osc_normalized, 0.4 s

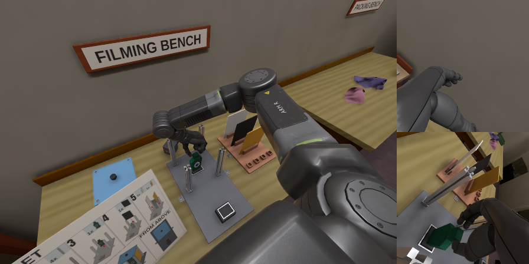R 412 -238 151, -19 0 -98, 1 -100 -1, 31, tips 15 24 125, 24 70 125, 6 70 125, -10 42 56, -22 42 51. L 455 387 494, 59 -73 -34, -74 -66 12, 96, tips 15 12 123, 21 -106 124, 4 -106 125, -13 -107 122, -28 -104 102. Base. Head -31 46. Camera 61 -40 694, 59 -36 -72, -52 -85 0

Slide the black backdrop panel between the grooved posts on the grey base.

[0.023, -0.003, 0.542, 0.000, 0.000, 0.000, 0.21, 0.000, 0.000, 0.000, 0.000, 0.000, 0.000, 0.000, 0.000, 0.000, 0.001, -0.007, 0.045, 0.005, -0.003, 0.013, 0.001, 0.001, -0.001, 0.000, 0.000, 0.000, -1.00, 0.000, 0.000, 0.000, 0.000, 0.000, 0.000, 0.000, 0.000, 0.000, 0.000, 0.000, 0.000, 0.000, 0.000, 0.000, 0.000, 0.000, 0.000, 0.000, 0.000]
